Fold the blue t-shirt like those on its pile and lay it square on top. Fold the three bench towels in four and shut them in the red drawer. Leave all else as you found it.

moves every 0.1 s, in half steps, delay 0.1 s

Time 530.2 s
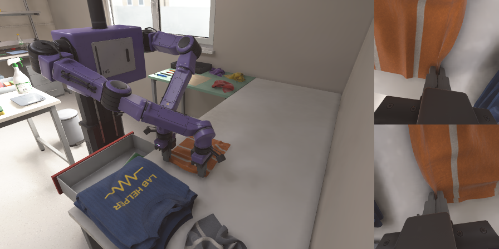C530 R517655416502600503553497585005e439568421 L478655440502600503447504415006e504541492

R509436511496508501500 L509436518497506502500
R508420514495510504500 L512418526495508504500
R508410514495512504500 L516410531495512504500
R507406515497518502500 L524406537497520502500e531434567
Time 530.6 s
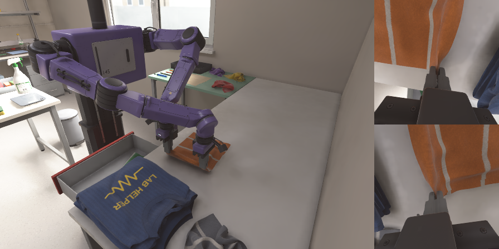C530 R518642418501600500558500582003e438561414 L481641444500600500443500418006e509530499

R504406512498528501500 L529408544500528500500e532444574
R501408512501534502500e494458472 L535410549501532502500
R499410511501536502500 L539410553501534502500
R497412515500534500500 L540414555501534502500
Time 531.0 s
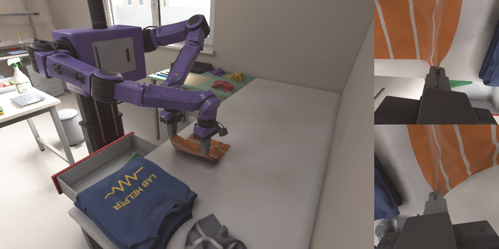C530 R519626420500600499572500570003e438553408 L486625453500600499429499430006e514520514

R494414515500534500500 L539418553502536499500
R488422514500536500500 L535424549502536499500
R486428511503538500500 L532428541502538499500e507480578
R482432509501538502500 L531430537503538500500
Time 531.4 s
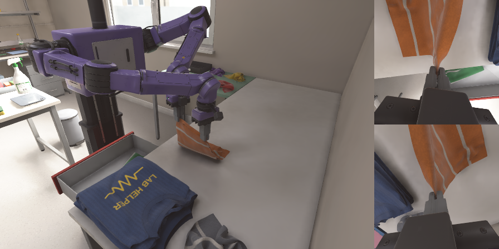C530 R517611423501600499585500552003e436544404 L493611462500600499415500447006e516513530

R478432507501538502500 L531434534503540500500
R471436508500538500500e481460472 L530436532503540500500
R463438508500540500500 L529440531502540499500
R459442509500540500500 L526442528502540499500
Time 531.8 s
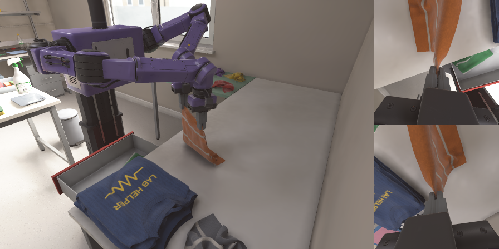C530 R513599424501600499595499531003e433536399 L498599468500600500405500469006e516511542

R455444507501540502500 L524444524500540500500e495500552
R453450508501540502500 L520448520500540500500e496506544
R453454508501540502500 L518454517500540500500
R452460510501540502500 L513460510502540499500
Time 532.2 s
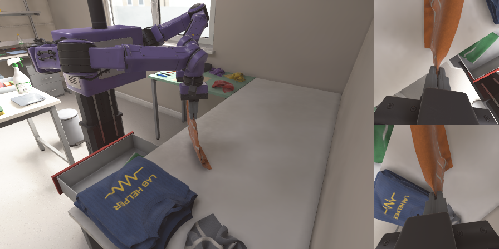C530 R505590425501600499600499506003e427528394 L502590471500600500400500493006e515511551

R452464510501540502500 L506464505502540499500
R447468510501540502500 L503468500502540499500
R445470510500540500500 L499470498500540500500
R441472513500540500500e458464479 L500472497500540500500
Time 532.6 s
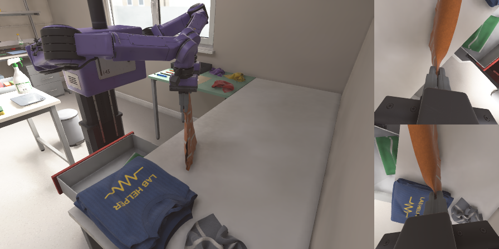C530 R496584427501600499598499482003e421520390 L503583472500600500402500518006e515511553

R439474512500540500500 L496474495500540500500e503506500
R435478515501540502500 L495478494500540500500
R434480513501540502500 L493480491500538500500
R436484512501536502500 L491484489500536500500
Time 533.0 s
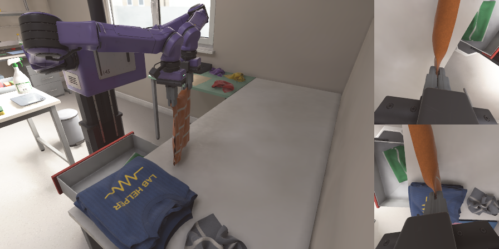C530 R484580429501600499591499458003e413514387 L502579471500600500409500542006e515511553

R440488511501532502500 L491488489500532500500
R452492510501524502500 L491492489500526500500
R466496509500518500500 L494496489500518500500
R482498503 L496498495500510500500
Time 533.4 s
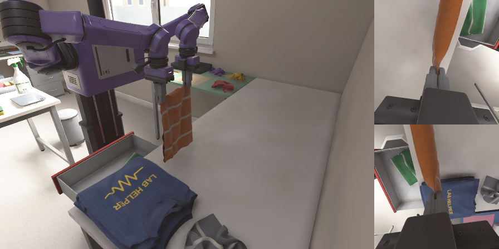C530 R475578431501600499583499444003e406509386 L501577469500600500417500556006e515511551

R493500501500506500500 L499500498
L500500500500502500500
hold
hold
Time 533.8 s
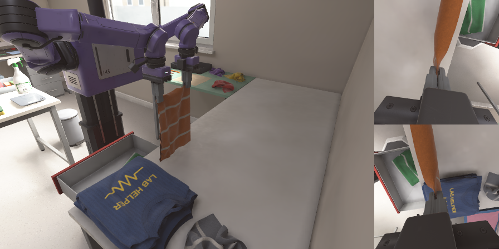C530 R474578431500600499581499442003e405508385 L501577469500600500419500558006e515511550

hold
B494500500
B482500500
B465500500
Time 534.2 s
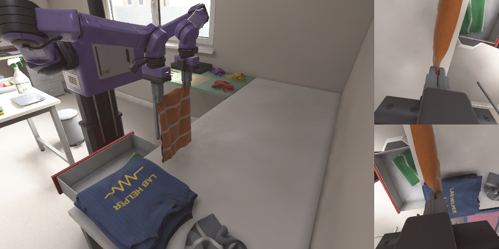C530 R473579432500600500581500442003e403508387 L499578470499600501419499558006e513511552

B452500501
B444500501
B444500501
B449500500
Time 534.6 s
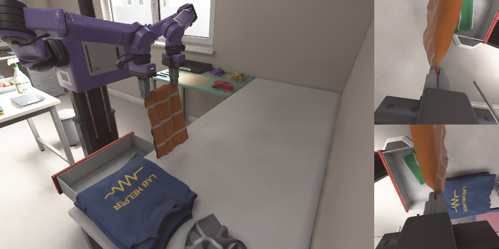C530 R454578447501600499581499442003e386508400 L481577484500600500418500558006e496511565

B460500500
B475500500
R506504495501500502500
hold
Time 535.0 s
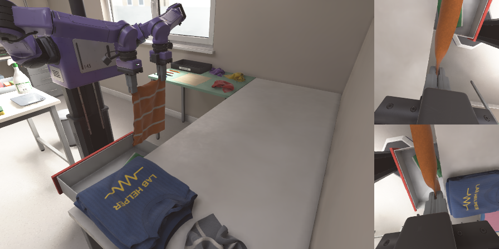C530 R445578454501600499581499442003e377508407 L471577491500600500418500558006e486511573

hold
hold
hold
R495496504
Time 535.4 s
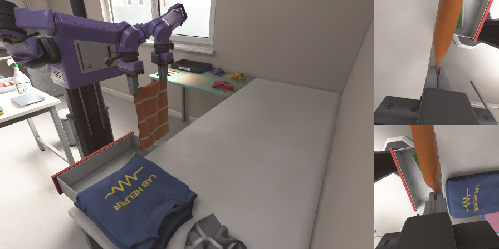C530 R446578453500600500581500442003e377508407 L473578490500600500418500558006e487511572

hold
hold
hold
hold
